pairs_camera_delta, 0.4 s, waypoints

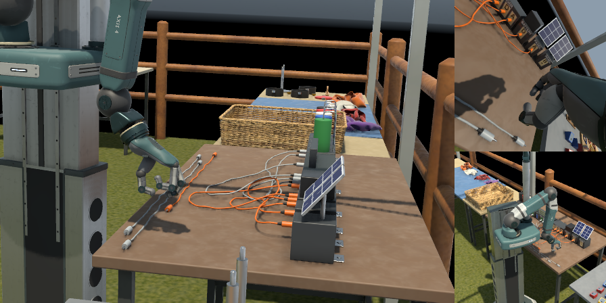R -150 103 1451, -7 100 5, 98 8 -16, 11, tips 18 29 106, 17 65 108, 7 44 74. Base. Camera 498, 4 -98 -21

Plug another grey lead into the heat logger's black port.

position x=+1 y=-1 z=+1 rotation rx=-0.1 ry=-0.1 rz=+0.0 grip=+1 thumb thumb_x=+1 thumb_y=+0 thumb_z=+0 index index_x=+0 index_y=+0 index_z=+0 middle middle_x=+0 middle_y=+0 middle_z=+0 | base forward=+10 left=+0 turn_left=-0.2
